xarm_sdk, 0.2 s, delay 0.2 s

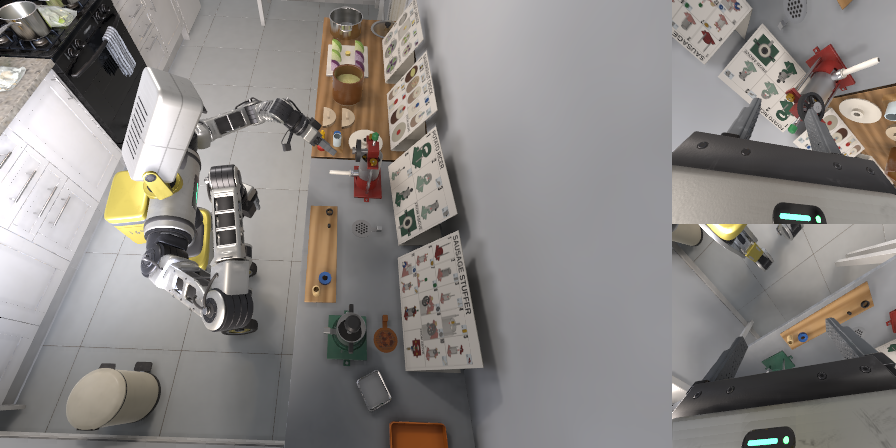R 260 -120 380, 0 0 -100, 50 87 0, 110. L 540 165 350, 71 -17 -69, -21 88 -44, 62. Base. Camera 436 -575 1161, 9 47 -88, 99 -14 3
right.set_servo_cartesian([260.2, -119.7, 380.4, 179.7, 0.0, 150.1])
right.set_gripper_position(850)
left.set_servo_cartesian([539.6, 164.9, 350.2, -147.5, 35.7, -146.3])
left.set_gripper_position(477)
base.move(0.0, 0.0, 0.0)

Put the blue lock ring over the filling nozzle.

right.set_servo_cartesian([260.3, -119.7, 380.3, 179.7, -0.1, 150.1])
left.set_servo_cartesian([520.6, 37.1, 355.3, -141.7, 11.6, -128.6])
base.move(0.1, 0.0, 0.0)
